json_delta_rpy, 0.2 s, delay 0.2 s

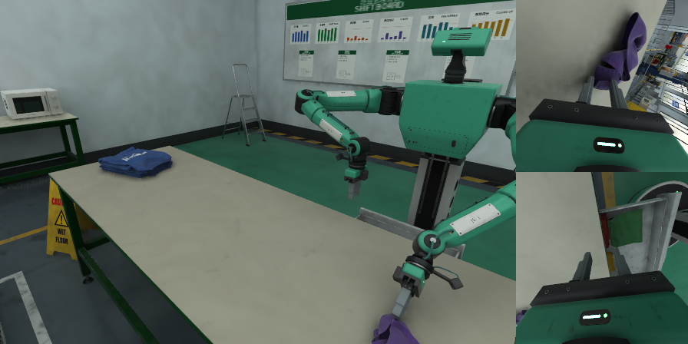R 471 -181 910, 0 3 -100, -100 1 0, 40. L 893 163 832, 79 -1 -62, 62 0 79, 30. Base. Camera 1565 293 1459, -68 -64 -37, -69 73 0

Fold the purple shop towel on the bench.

{"left": {"grip": 0.27}}
